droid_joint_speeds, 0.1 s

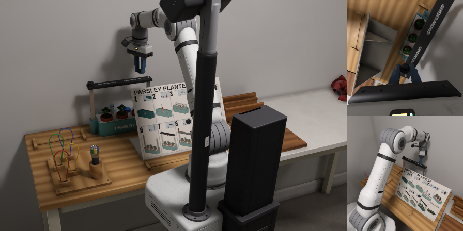R joints 6 33 75 0 72 -116, 670 -66 294, 1 0 -100, 94 33 1, 25. Torso joints 554. Base. Camera -875 784 984, 74 -50 -46, -55 -84 3

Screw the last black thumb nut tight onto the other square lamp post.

[0.21, 0.15, -0.33, -0.01, 0.18, -0.88, 1.00, 0.000, 0.000, 0.000, 0.00]
